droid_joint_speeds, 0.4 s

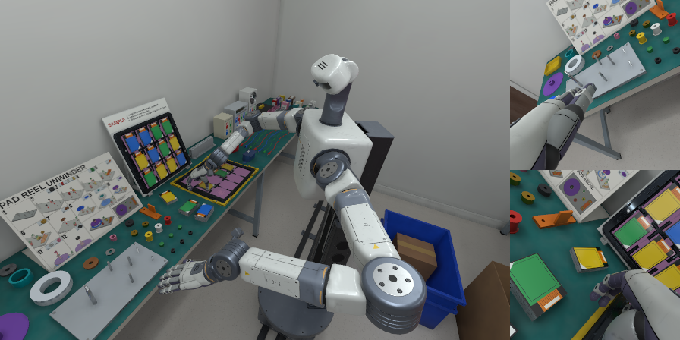R joints 64 46 -89 104 30 -66 79, 569 -195 62, 0 -2 -100, 99 -10 1, 65, tips 15 7 125, 24 87 125, 7 87 125, -10 40 66, -21 39 59. L joints 46 92 -62 119 71 -39 20, 460 400 172, 0 0 -100, -97 26 0, 29, tips 56 -104 74, 27 -144 97, 4 -153 102, -18 -145 97, -40 -124 84. Torso joints 749. Base. Camera 347 797 854, -5 -83 -55, -100 2 6

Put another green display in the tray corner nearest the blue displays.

[-0.02, -0.69, 0.10, -0.52, -0.03, -0.58, 0.51, 0.32, 0.000, 0.000, 0.000, 0.000, 0.000, 0.000, 0.000, 0.000, 0.000, 0.000, 0.000, 0.000, 0.000, 0.000, 0.000, 0.00, 0.00, 0.00, 0.00, -0.01, 0.00, 0.01, 0.70, 0.000, 0.000, 0.000, 0.000, 0.000, 0.000, 0.000, 0.000, 0.000, 0.000, 0.000, 0.000, 0.000, 0.000, 0.000, 0.001, 0.000, 0.000, 0.000]
